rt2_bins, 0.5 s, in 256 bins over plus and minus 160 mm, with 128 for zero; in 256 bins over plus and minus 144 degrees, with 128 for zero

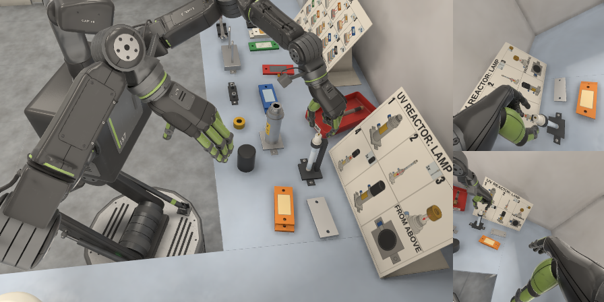R 360 -171 416, 0 0 -100, 100 0 0, 96, tips 15 -12 123, 21 106 124, 4 106 125, -13 107 122, -28 104 102. L 606 121 204, 0 -1 -100, -87 49 0, 23, tips 15 -20 124, 15 -73 125, 7 -43 74, -10 -40 66, -22 -39 59. Base. Camera 524 -582 937, -16 60 -78, 97 25 0

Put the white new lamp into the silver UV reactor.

0 128 129 128 128 128 128 0 128 128 128 128 128 128 128 128 128 128 128 128 128 128 128 128 126 108 128 128 128 193 128 128 128 128 128 128 128 128 128 128 128 128 128 128 128 128 128 128
